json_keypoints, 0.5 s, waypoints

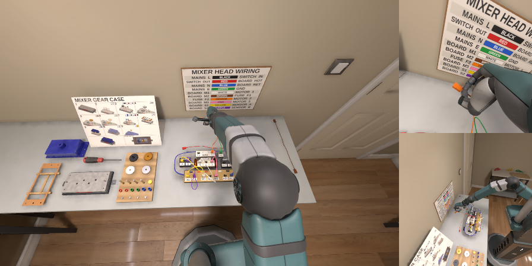R 48 724 185, -28 17 -94, 40 92 5, 0, tips 18 40 107, 19 52 109, 7 45 63. Base. Head 82 58. Camera -50 241 855, 7 52 -85, 99 -14 0
{"arm": {"points": [82.0, 703.7, 298.6, 44.2, 715.2, 184.8, 52.2, 733.5, 185.8], "thumb": [18.0, 40.0, 107.0], "index": [19.0, 51.5, 108.6], "middle": [6.6, 44.7, 62.7]}, "base": [0.0, 0.0, 0.000], "head": [1.432, 1.014]}

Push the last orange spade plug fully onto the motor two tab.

{"arm": {"points": [35.0, 643.6, 319.9, 41.0, 660.3, 200.8, 39.6, 679.8, 205.2], "thumb": [20.1, 59.3, 93.8], "index": [23.1, 33.4, 94.4], "middle": [6.6, 45.7, 61.7]}}
